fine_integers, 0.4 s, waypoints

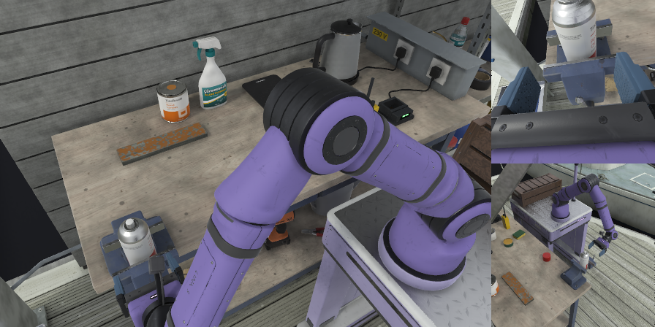R 827 -262 1076, 0 -97 -26, -100 0 -1, 94. Camera 831 146 1737, -35 -62 -70, -87 49 0
82746,-26221,107565,13984,-14070,10813,9400

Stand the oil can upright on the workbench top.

82088,-28337,108560,14556,-14620,10349,9400
